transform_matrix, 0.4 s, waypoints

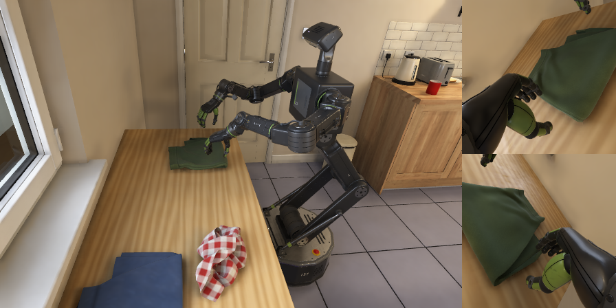R 516 -199 902, 7 2 -100, 86 50 7, 55, tips 15 12 124, 21 82 126, 4 82 125, -12 82 121, -28 85 109. L 508 107 901, 6 -3 -100, -86 50 -7, 55, tips 15 -12 125, 21 -82 125, 4 -82 125, -12 -82 122, -28 -85 109. Base. Camera 679 1243 1574, -17 -84 -51, -98 17 5
right matrix: -0.501 0.863 0.071 0.516 0.865 0.501 0.023 -0.199 -0.016 0.073 -0.997 0.902; gripper: 0.055; thumb: 0.015 0.012 0.124; index: 0.021 0.082 0.126; middle: 0.004 0.082 0.125; ring: -0.012 0.082 0.121; little: -0.028 0.085 0.109
left matrix: -0.502 -0.863 0.064 0.508 -0.865 0.501 -0.029 0.107 -0.007 -0.070 -0.997 0.901; gripper: 0.055; thumb: 0.015 -0.012 0.125; index: 0.021 -0.082 0.125; middle: 0.004 -0.082 0.125; ring: -0.012 -0.082 0.122; little: -0.028 -0.085 0.109
base: 0.000 0.000 0.000

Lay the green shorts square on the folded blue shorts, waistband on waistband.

right matrix: -0.261 0.955 0.139 0.470 0.965 0.259 0.034 -0.158 -0.004 0.143 -0.990 0.871; gripper: 0.060; thumb: 0.015 0.009 0.124; index: 0.021 0.084 0.126; middle: 0.004 0.084 0.125; ring: -0.013 0.085 0.122; little: -0.027 0.086 0.109
left matrix: -0.262 -0.956 0.135 0.463 -0.965 0.258 -0.045 0.058 0.009 -0.142 -0.990 0.872; gripper: 0.058; thumb: 0.015 -0.010 0.125; index: 0.021 -0.083 0.125; middle: 0.004 -0.084 0.125; ring: -0.012 -0.084 0.122; little: -0.027 -0.086 0.109
